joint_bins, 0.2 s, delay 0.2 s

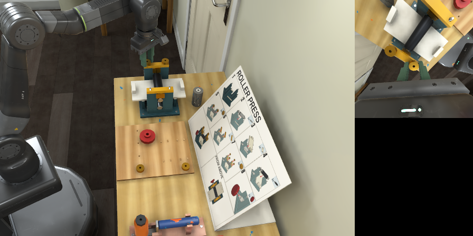R joints -5 32 54 0 94 77, 615 -19 149, 0 0 -100, -95 -30 0, 25. Torso joints 227. Base. Camera 198 -833 937, 37 52 -77, 85 -52 5

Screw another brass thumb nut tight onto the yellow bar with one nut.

128 128 128 128 128 193 0 128 128 128 128
